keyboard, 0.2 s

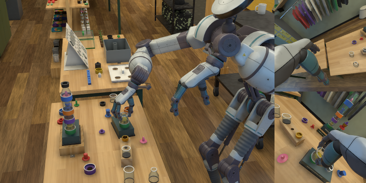R -87 1004 1677, -1 100 -2, -88 -2 -48, 40, tips 20 25 153, 34 84 154, 8 85 153. L 191 620 1107, -1 100 -1, 90 1 43, 119, tips 22 14 152, 30 -130 154, 6 -130 154. Base. Camera 1123, 0 45 89, 100 1 0

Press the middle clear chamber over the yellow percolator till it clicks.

R> r2 x15 thumb -1 -4 2 index 1 1 0 middle 0 2 1
